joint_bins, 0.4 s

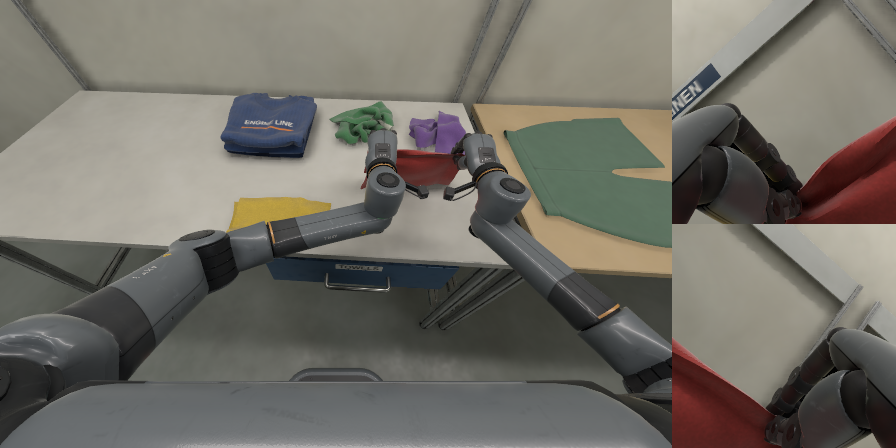R joints 5 52 -23 102 -34 -28 87, 655 -320 966, 71 -4 -70, 70 -4 71, 1, tips 17 35 123, 24 50 125, 6 54 127, -13 47 121. L joints 50 11 -69 76 -33 -66 94, 667 -124 966, 71 -4 -71, -70 4 -71, 0, tips 16 -37 123, 24 -49 125, 6 -53 127, -13 -48 121. Torso joints 658. Base. Head 0 55. Camera 123 0 1402, 57 0 -82, 0 -100 0

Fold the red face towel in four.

126 90 151 105 72 155 146 0 128 128 128 128 128 128 128 128 128 128 128 128 132 126 122 108 104 136 153 0 128 128 128 128 128 128 128 128 128 128 128 128 128 128 128 128 128 128
